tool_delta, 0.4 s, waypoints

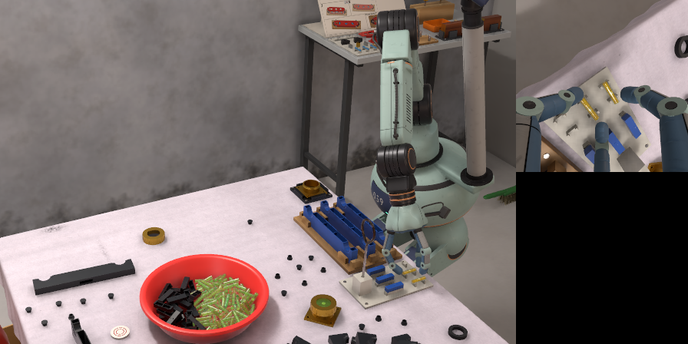R 374 1028 1429, 19 91 -38, -57 -22 -79, 51, tips 0 -33 147, 29 17 147, -29 17 147. Base. Camera 1068, 1 48 88, 100 -1 0

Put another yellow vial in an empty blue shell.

R498499505500500500494t500505500i495497500m505497500 B500500500
